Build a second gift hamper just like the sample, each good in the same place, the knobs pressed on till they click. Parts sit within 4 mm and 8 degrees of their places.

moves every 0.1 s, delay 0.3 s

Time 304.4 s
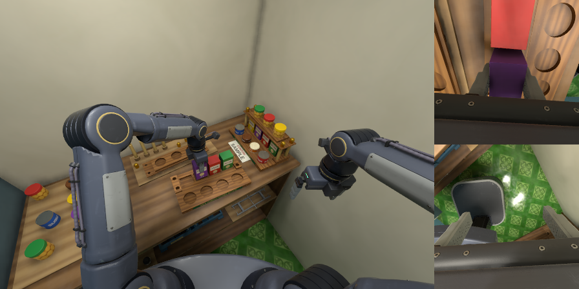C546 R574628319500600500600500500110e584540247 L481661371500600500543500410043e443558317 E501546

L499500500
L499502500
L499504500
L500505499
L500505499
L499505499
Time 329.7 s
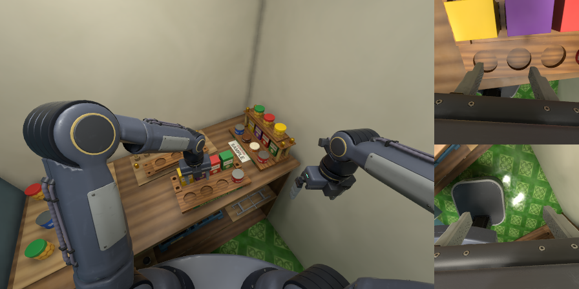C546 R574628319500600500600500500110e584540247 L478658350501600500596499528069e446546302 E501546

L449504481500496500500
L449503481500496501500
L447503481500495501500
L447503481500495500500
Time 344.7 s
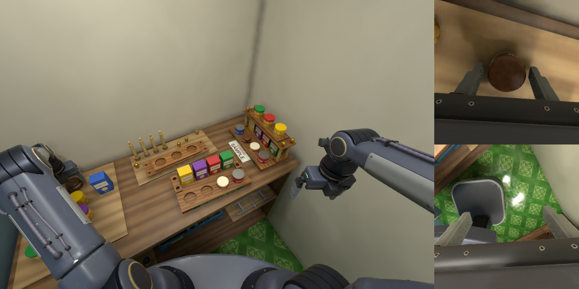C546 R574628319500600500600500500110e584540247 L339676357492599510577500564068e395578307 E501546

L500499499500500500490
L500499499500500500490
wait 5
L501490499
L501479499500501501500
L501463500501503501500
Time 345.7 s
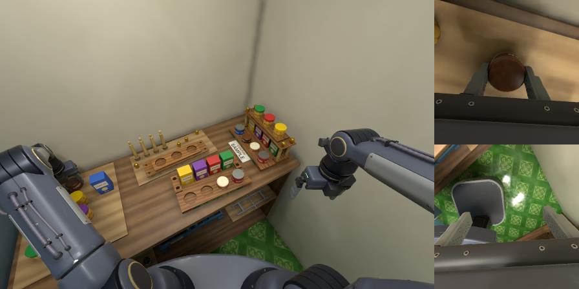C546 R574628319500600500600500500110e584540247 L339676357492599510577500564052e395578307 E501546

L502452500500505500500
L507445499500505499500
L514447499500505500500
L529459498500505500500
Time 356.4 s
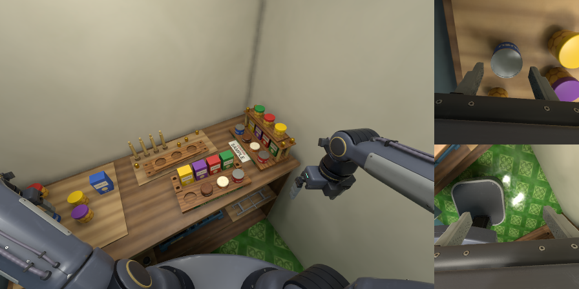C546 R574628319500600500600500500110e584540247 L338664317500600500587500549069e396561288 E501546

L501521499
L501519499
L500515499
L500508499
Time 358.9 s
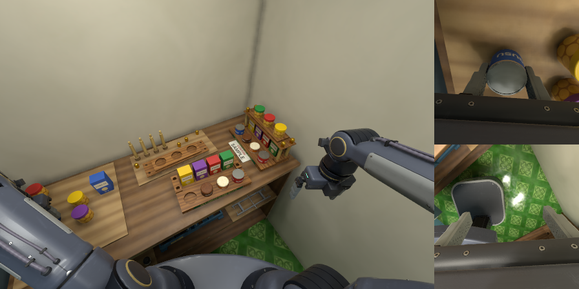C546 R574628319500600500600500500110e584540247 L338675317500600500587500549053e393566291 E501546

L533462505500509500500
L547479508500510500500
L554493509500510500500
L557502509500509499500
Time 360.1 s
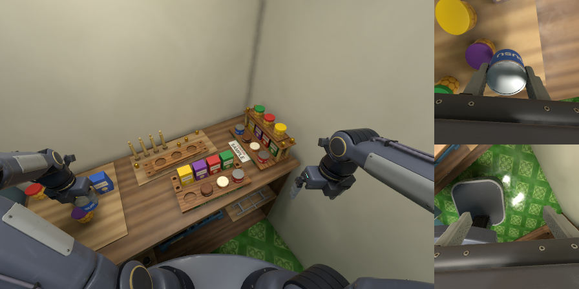C546 R574628319500600500600500500110e584540247 L385655326499600500599501514053e415543277 E501546

L557503510500510500500
L556503509500509500500
L557503509500509499500
L557503509501510499500
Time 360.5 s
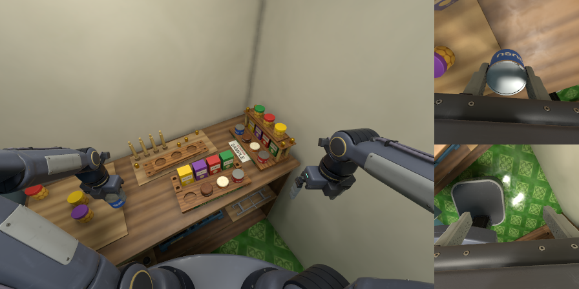C546 R574628319500600500600500500110e584540247 L409657330500600499600500500053e419542277 E501546

L556503509501510499500
L556503509500510500500
L556503509500509500500
L556503509500509499500
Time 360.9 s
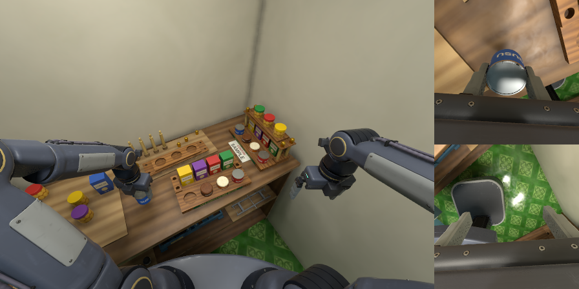C546 R574628319500600500600500500110e584540247 L432658335500600500599500486053e423542283 E501546

L555504509500509499500
L548511508500509500500
L539518506500509500500
L523522503501507499500
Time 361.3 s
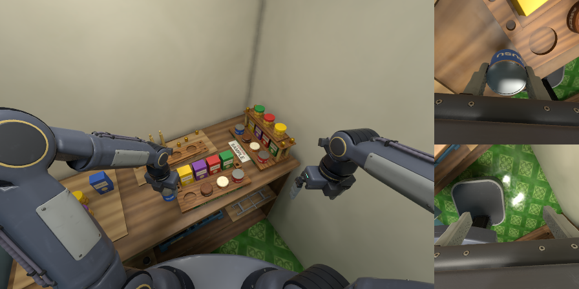C546 R574628319500600500600500500110e584540247 L456660339500600500596500472053e431543293 E501546

L507519500
L499512499
L498504499500500500500
hold
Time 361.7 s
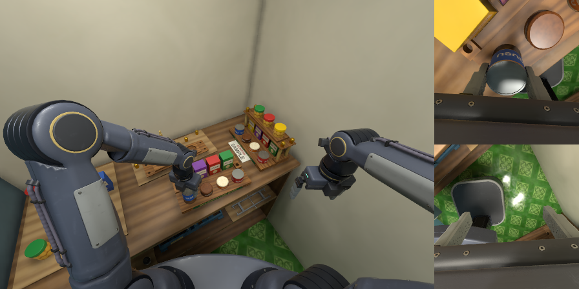C546 R574628319500600500600500500110e584540247 L472667342499600500592500461053e440547304 E501546

hold
hold
hold
L499499499
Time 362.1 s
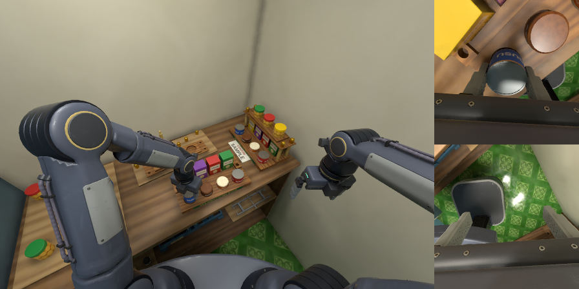C546 R574628319500600500600500500110e584540247 L472670342500600500592500460053e442549306 E501546

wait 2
L499500499
L499501499
L499503499
L499504499
L499505499
L499505499
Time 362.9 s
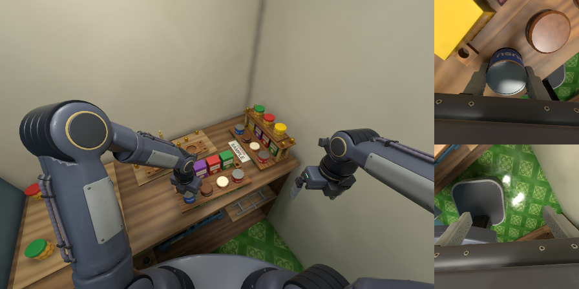C546 R574628319500600500600500500110e584540247 L472671342500600500592500460053e442549306 E501546

L499505499
L500505499e498504505
L500505499
hold
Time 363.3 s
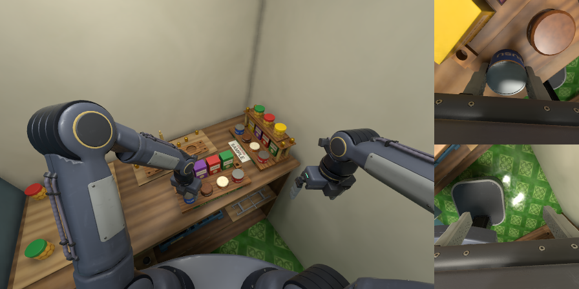C546 R574628319500600500600500500110e584540247 L471673342500600500592500460053e442550308 E501546

hold
L499501499500500500510
L499501499500500500509
hold
hold
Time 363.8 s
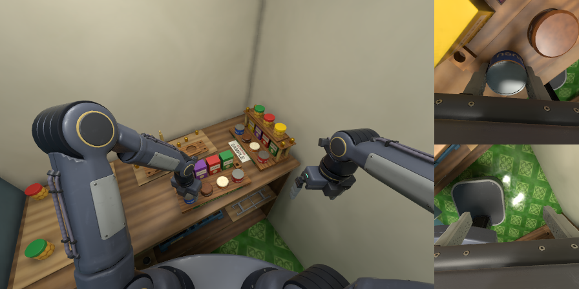C546 R574628319500600500600500500110e584540247 L471675342500600500592500460053e442551309 E501546

L500499499
L500491499
L500481499
L499467500501498500500
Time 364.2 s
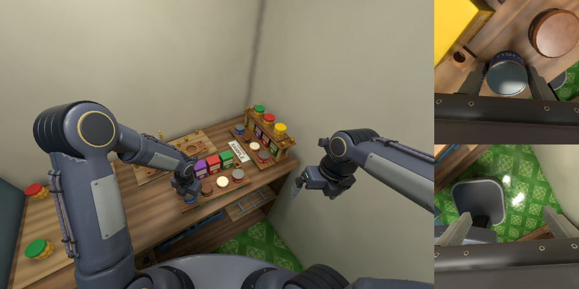C546 R574628319500600500600500500110e584540247 L471675342500600500592500460062e442551310 E501546

L498454502503496499500
L490455513504494499500
L479465527504494499470
L469478539504493499500
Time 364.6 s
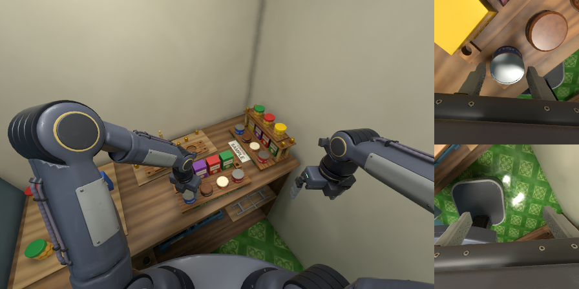C546 R574628319500600500600500500110e584540247 L471665342500600501593500462062e440548304 E501546

L465488544504493499500
L464494545504493499500
L464494546505493499500
L464493546505494500500
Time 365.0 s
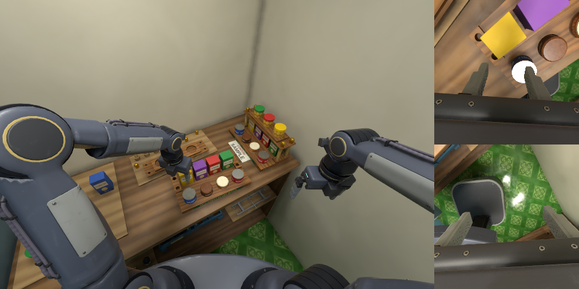C546 R574628319500600500600500500110e584540247 L462652354501600507596501471048e433544296 E501546

L463493546505494500500
L463493545505493499500
L464493545505493499500
L463493546505493499500
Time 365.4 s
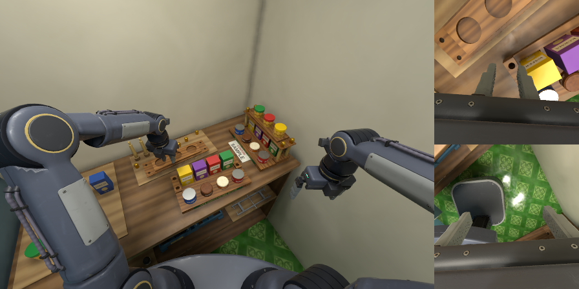C546 R574628319500600500600500500110e584540247 L447650374501599513598501480032e430548301 E501546

L464494545505494499500
L464493545505493499500
L466493543505494500500
L473495535504495500500
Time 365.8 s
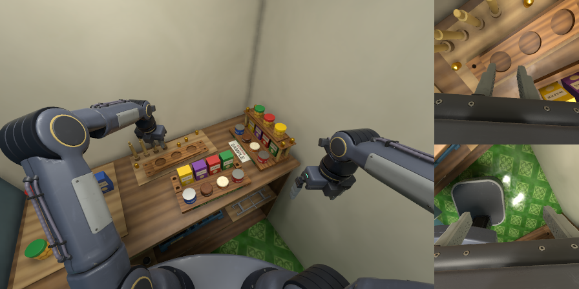C546 R574628319500600500600500500110e584540247 L432647393502598519600500490032e426556309 E501546

L480496524503496500500
L491497512
L497498504
hold
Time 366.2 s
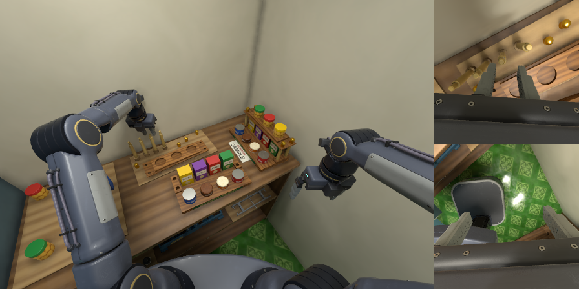C546 R574628319500600500600500500110e584540246 L419645409501597525600500498032e424566318 E501546

hold
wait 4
L501502499
L502507499
L501516499
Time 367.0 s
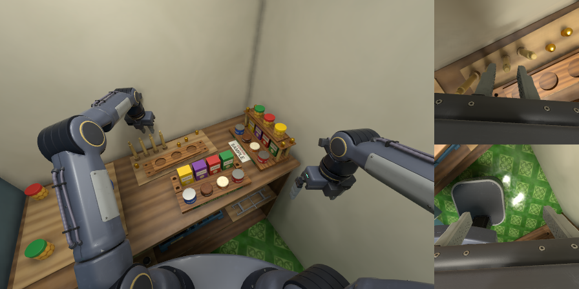C546 R574628319500600500600500500110e584540246 L417645412500597526600500499032e424569321 E501546

L500522499
L500521499
L500516500
L500509499
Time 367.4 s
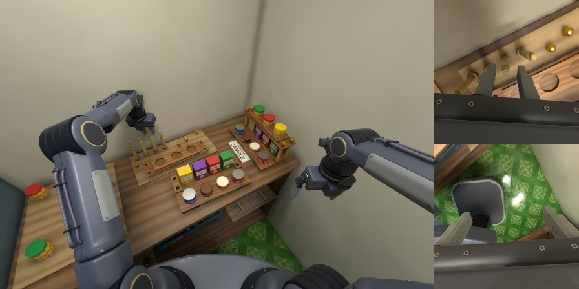C546 R574628319500600500600500500110e584540247 L418648412500597526600500499032e424570321 E501546

hold
L500499499
L500499499500500500468
hold
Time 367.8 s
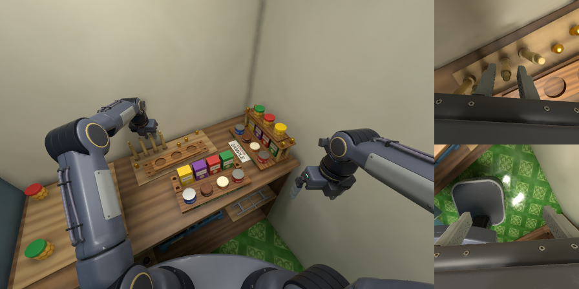C546 R574628319500600500600500500110e584540246 L418656412500597526600500499032e423572323 E501546

hold
hold
hold
hold
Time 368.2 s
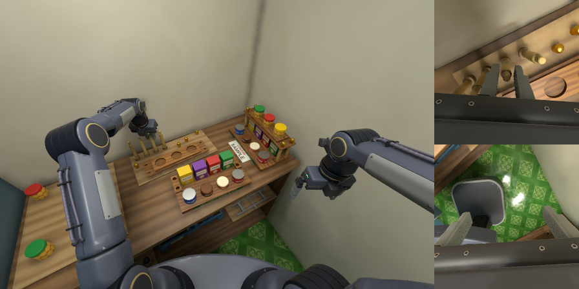C546 R574628319500600500600500500110e584540246 L417656412500597526600500499016e423572323 E501546

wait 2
L500490499
L501480498
L505468494500504500500
L510464487500508500500
L519472473500510500500
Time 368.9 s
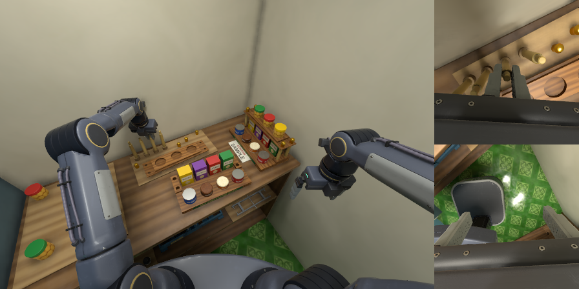C546 R574628319500600500600500500110e584540246 L417655412500597525600500499014e423572322 E501546

L528488461500511500500
L533496454500512500500
L534497453500513500500
L533496453499513500500
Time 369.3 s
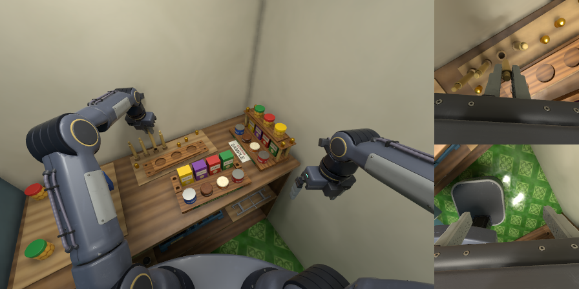C546 R574628319500600500600500500110e584540246 L422642406502597526600500490014e423563316 E501546

L534496454499513499500
L533496454499512499500
L532498455500512500500
L528506460500512500500
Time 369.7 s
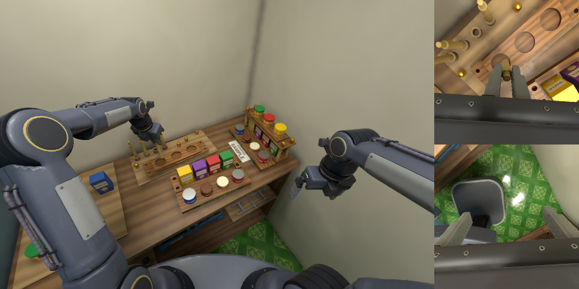C546 R574628319500600500600500500110e584540247 L436641387507597525596501472014e424551302 E501546

L522515468499511500500
L512520482499507500500
L504519494500504500500
L500512498
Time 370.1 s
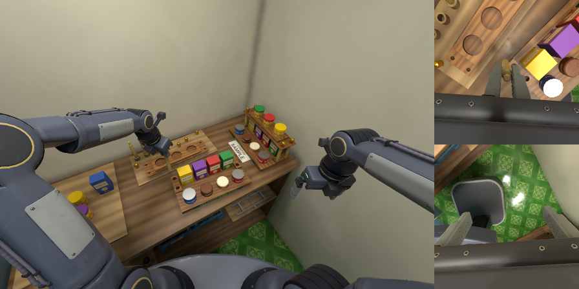C546 R574628319500600500600500500110e584540247 L449641370511596524590501456014e424545291 E501546

hold
L500499499
hold
hold
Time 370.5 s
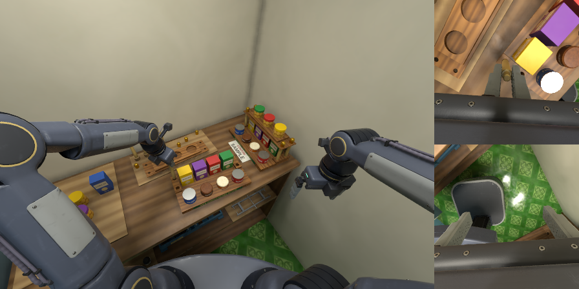C546 R574628319500600500600500500110e584540247 L452649365513597522586500449014e424545292 E501546

hold
L500500499
L500501499
L499503499
L499504499
L500505499
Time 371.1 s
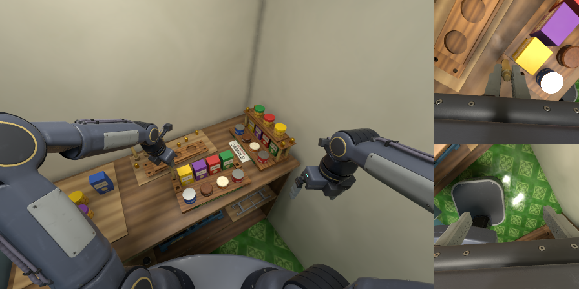C546 R574628319500600500600500500110e584540247 L452649365513597522586500450014e424545292 E501546

L500505499
L500505499
L500505499
L500505499
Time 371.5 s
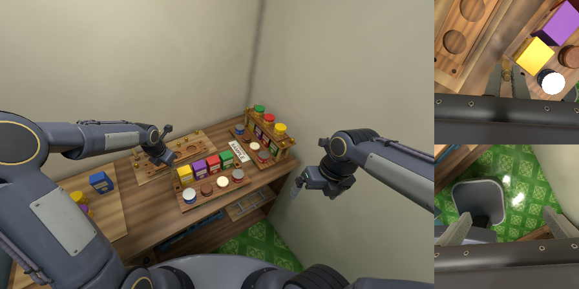C546 R574628319500600500600500500110e584540247 L452650365513597522586500450014e424546293 E501546

L500505499
L500505499
L500506499
L500504499
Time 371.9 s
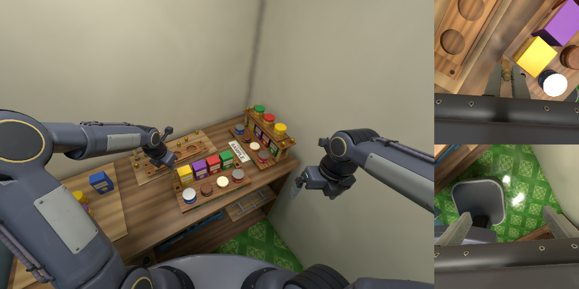C546 R574628319500600500600500500110e584540247 L452653365513597522586500450014e424547295 E501546

L500502499
hold
hold
L500500499500500500510
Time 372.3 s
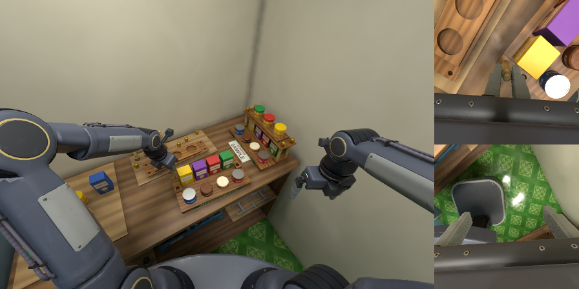C546 R574628319500600500600500500110e584540247 L452655365513597522586500450014e424547296 E501546

hold
hold
hold
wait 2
L500496499
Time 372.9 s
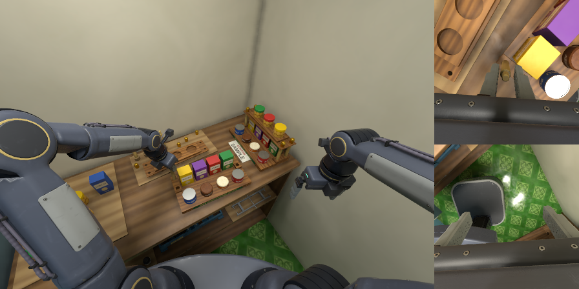C546 R574628319500600500600500500110e584540247 L452655365513597522586500450024e424547296 E501546

L500488499
L499476500500499500508
L499464501500497500500
L495464509500494500500
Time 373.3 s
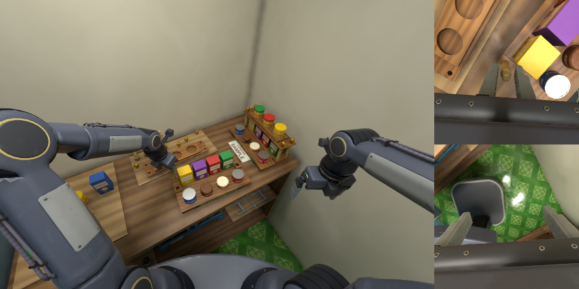C546 R574628319500600500600500500110e584540247 L452655365513597522586500450024e424547296 E501546

L488475526500492500500
L482491540500492500500
L479500547500492499500
L478504548500492500500
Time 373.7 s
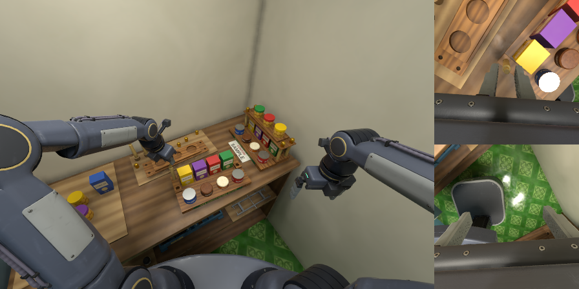C546 R574628319500600500600500500110e584540247 L451643367512597523589500453024e424544290 E501546

L478505547500492500500
L479505548501492500500
L478504547501492500500
L479504545501493500500
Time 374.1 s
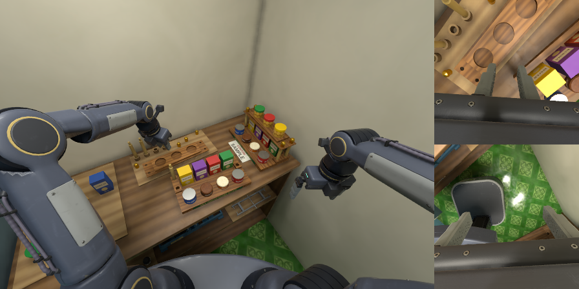C546 R574628319500600500600500500110e584540247 L443641385509597523593500464032e425550302 E501546

L480504544501493500500
L483504538501493500500
L488502528501495501500
L493500516501497501500
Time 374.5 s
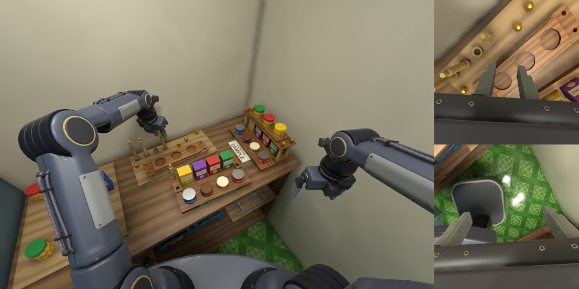C546 R574628319500600500600500500110e584540247 L434643405507597524597499474032e426562316 E501546

L497499507
hold
hold
L500503499
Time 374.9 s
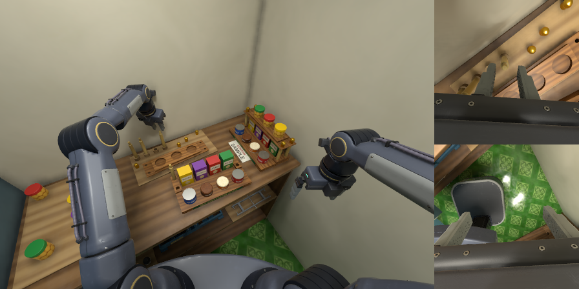C546 R574628319500600500600500500110e584540246 L429645417505597525598500482032e428573325 E501546

L499508500
L499517500
L500522499
L500521499
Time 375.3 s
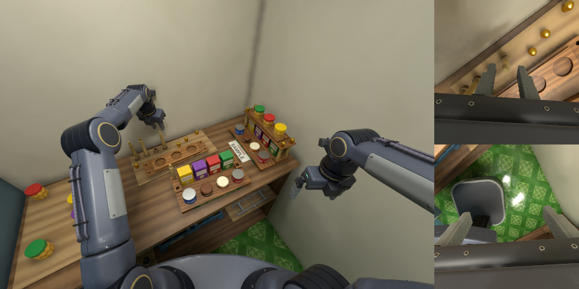C546 R574628319500600500600500500110e584540246 L428646418504597525598500482032e428574326 E501546

L500516499
L500509498
hold
hold
